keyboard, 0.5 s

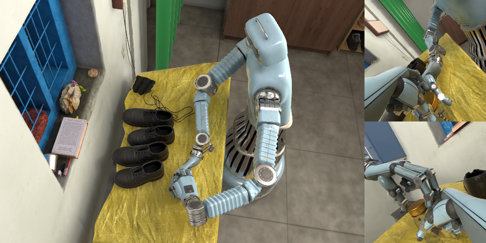R 122 1428 565, 38 37 -84, -90 -6 -44, 44, tips 15 62 128, 25 121 128, 7 123 128, -10 65 58, -22 62 51. L 116 1377 560, 0 100 0, 20 0 -98, 69, tips 17 -46 128, 26 -131 127, 6 -131 127, -9 -62 65, -21 -62 56. Camera 2195, 6 84 54, 100 -7 0

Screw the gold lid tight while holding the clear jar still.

R> x14 thumb -1 -14 3 index 1 14 3 middle 0 15 4 L> x3 thumb -1 -1 -1 middle 1 1 0 ring 0 0 6 little 0 -1 4
